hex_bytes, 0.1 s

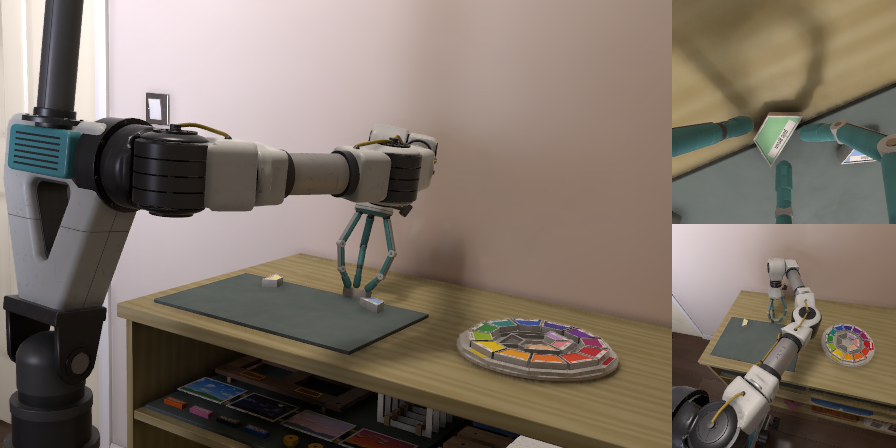R 64 458 1707, -16 96 -21, 3 -21 -98, 42, tips 0 -37 199, 19 11 199, -19 11 200. Base. Camera 494, 1 19 98, 100 -4 0

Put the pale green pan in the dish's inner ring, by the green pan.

802800812800800800C2F800800800800800800800800800800800800
